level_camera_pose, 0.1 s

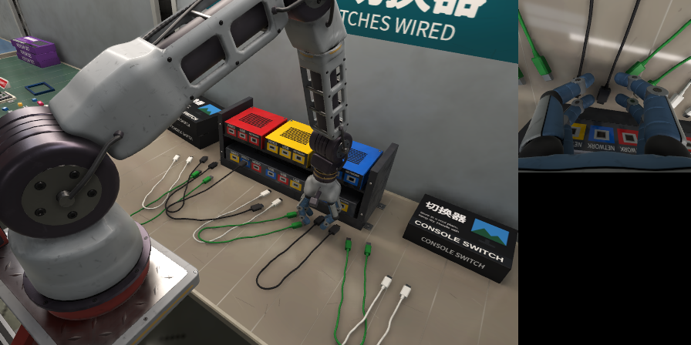R 178 644 657, 0 100 0, -91 0 41, 28, tips 19 -22 147, 18 22 147, -18 25 147, -18 -25 146. Base. Camera 1481, 1 59 80, 100 -2 0
R544661414500600500409500541028t500500500i500500500m500500500r500500500 B500500500

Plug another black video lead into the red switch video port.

R544662414500600500410500543028
